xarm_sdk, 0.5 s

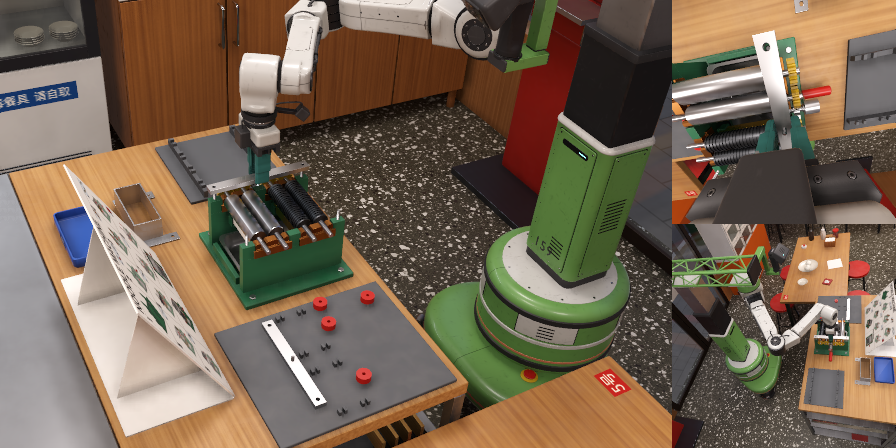R 794 -72 982, 0 0 -100, 2 -100 0, 21. Base. Camera 1356 1221 1953, -40 -68 -61, -89 46 6
arm.set_servo_cartesian([793.9, -72.4, 982.1, 179.9, 0.2, 1.0])
arm.set_gripper_position(194)
base.move(0.0, 0.0, 0.0)

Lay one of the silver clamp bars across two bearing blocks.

arm.set_servo_cartesian([795.1, -73.7, 980.7, 180.0, 0.1, 1.0])
arm.set_gripper_position(1)
base.move(0.1, 0.2, 0.0)
